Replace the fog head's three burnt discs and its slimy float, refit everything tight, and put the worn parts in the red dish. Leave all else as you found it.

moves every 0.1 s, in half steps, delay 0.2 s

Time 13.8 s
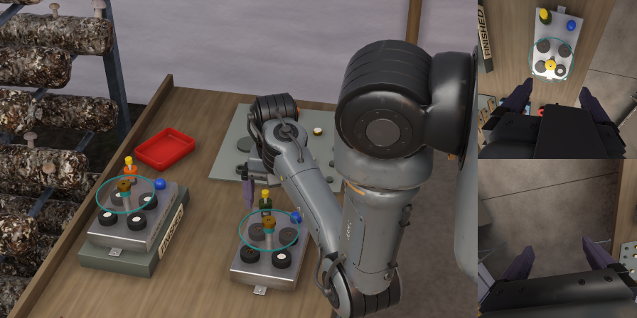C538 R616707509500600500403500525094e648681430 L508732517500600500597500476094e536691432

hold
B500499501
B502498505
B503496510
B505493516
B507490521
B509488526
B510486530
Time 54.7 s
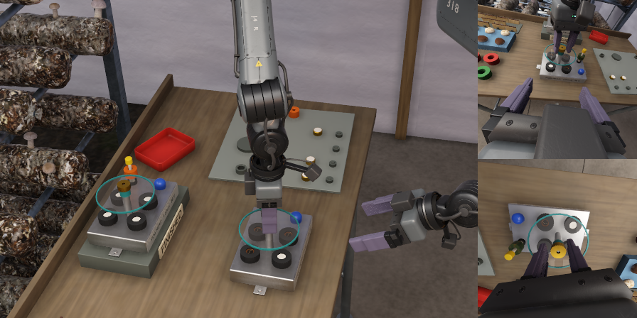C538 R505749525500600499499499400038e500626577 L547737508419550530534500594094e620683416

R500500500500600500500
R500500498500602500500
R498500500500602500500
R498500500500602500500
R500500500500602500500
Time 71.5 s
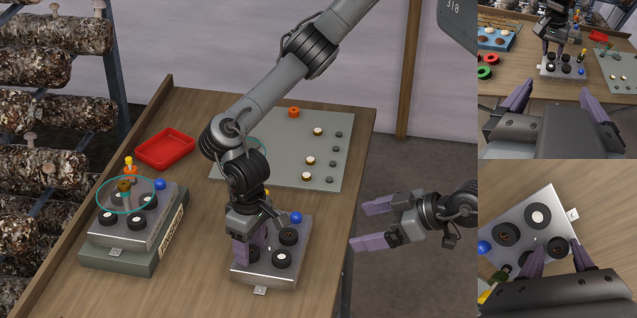C538 R495765519500600500446500416040e529684584 L547737508419550530534500594094e620683416

hold
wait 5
R500500502500456500500
R500500502500412500500
R500500502500396500500
R500500502500396500500
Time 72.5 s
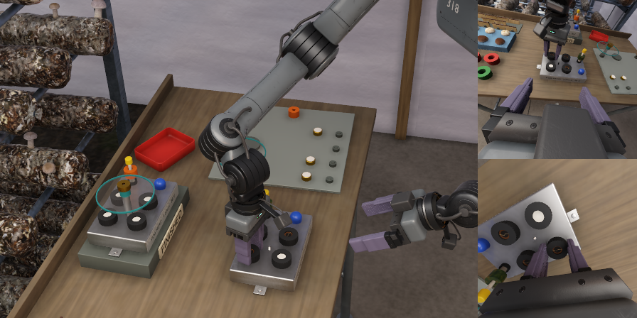C538 R495764519500600500466500406038e527682584 L547737508419550530534500594094e620683416

R500500502500396500500
R502500502500396500500
R502500502500396500500
R502500502500396500500
R502500502500396500500e476472501
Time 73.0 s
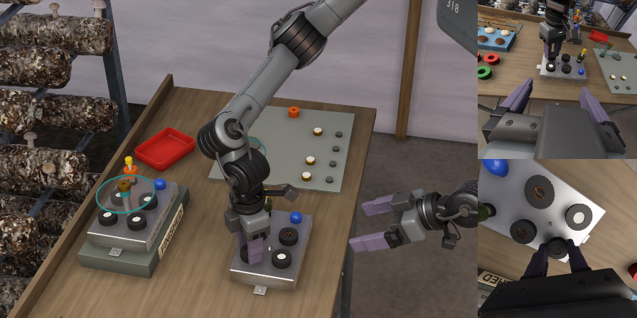C538 R495764519500600500560500420038e521676585 L547737508419550530534500594094e620683416

R502500502500396500500
R502500502500396500500
R502500500500398500500
R502500500500396500500
R502500502500396500500
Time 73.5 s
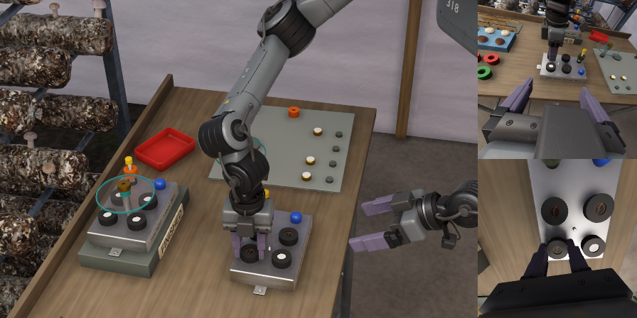C538 R495764519500600500600500505038e516670585 L547737508419550530534500594094e620683416

R502500502500396500500
R504502502500396500500
R504502502500396500500
R504502502500396500500
R504502502500396500500e483470489
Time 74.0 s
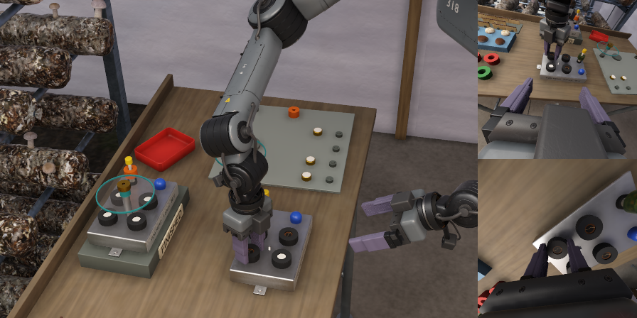C538 R495764519500600500551500586038e511663583 L547737508419550530534500594094e620683416

R504502502500396500500
R504502502500396500500
R504502502500396500500
R504502502500396500500
R504502502500396500500
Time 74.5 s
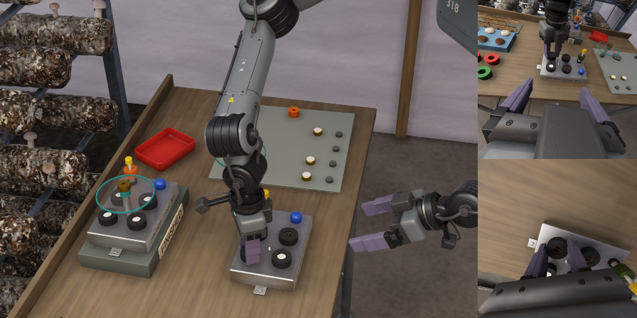C538 R495764519500600500456500590038e508656580 L547737508419550530534500594094e620683416

R504502502500396500500
R504502502500396500500
R504502502500396500500
R502502502500396500500
R502502504500396500500
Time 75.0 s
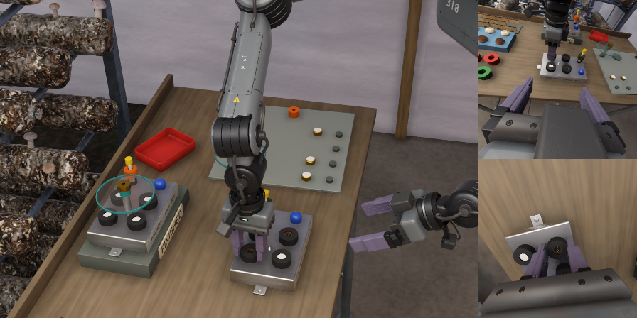C538 R495764519500600500401500513038e505648576 L547737508419550530534500594094e620683416

R502502502500396500500e495480484
R502502502500396500500
R502502502500396500500
R502502502500396502500
R502502502500404502512
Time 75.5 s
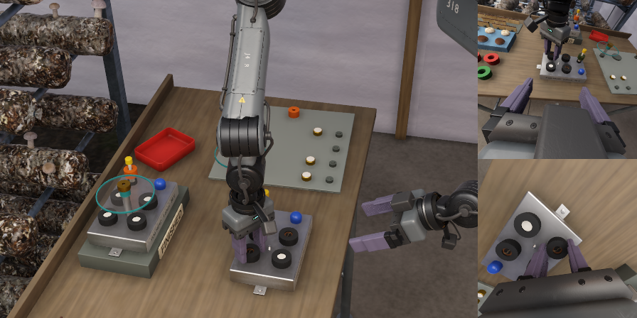C538 R495764519500600500434500425038e503641570 L547737508419550530534500594094e620683416

R502502502500440500500
R502504502500478500500
hold
hold
hold
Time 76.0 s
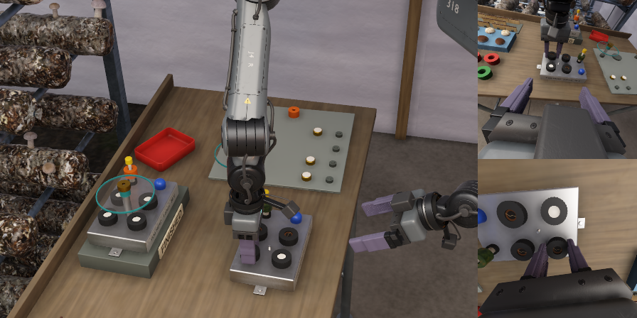C538 R495764520500600500485500401048e503637567 L547737508419550530534500594094e620683416

R500498498500508500500
R500498498500544500500
R500500498500584500500
R500500500500602500500
R500500502500606500500
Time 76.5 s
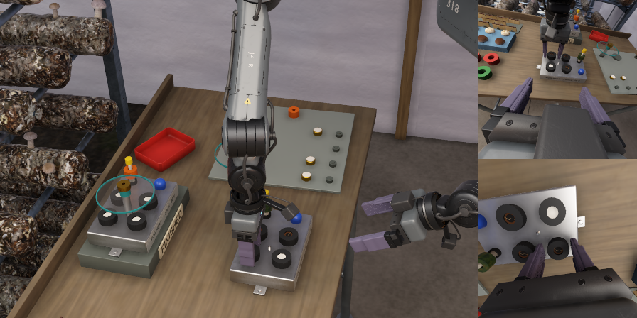C538 R495764519500600500463500407050e503640569 L547737508419550530534500594094e620683416

R498500500500606500500
R500500500500606500500
R500500500500604500500
R500502500502604500500
R500502500502606500500
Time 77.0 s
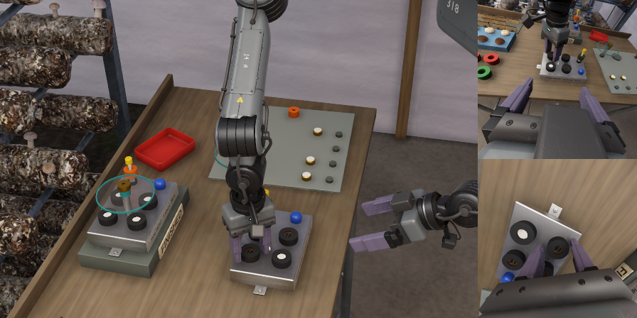C538 R495764519500600500402500481050e505649576 L547737508419550530534500594094e620683416

R500500498500606500500
R500500500500604502500
R500500502500606502500
R500500500500606500500
R500500500500604500500
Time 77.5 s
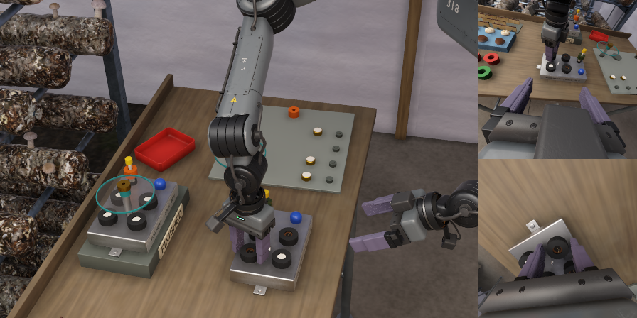C538 R495764519500600500431500573050e508657581 L547737508419550530534500594094e620683416

R500500498500604500500
R500502500500606500500
R500502500500606500500
R500500500500604500500
R500500500500604500500
